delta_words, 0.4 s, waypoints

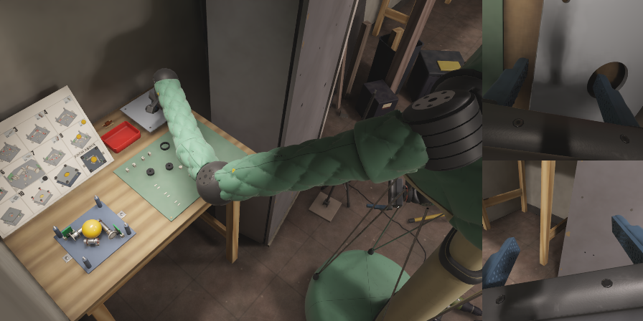R 548 1290 892, -97 14 17, 11 -34 93, 110. L -276 1095 1098, -20 97 17, -73 -26 64, 78. Base. Camera 1983, 2 78 63, 100 -3 0

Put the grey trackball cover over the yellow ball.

R right 0 L right 0 tipaway 0 close 27 B500500500
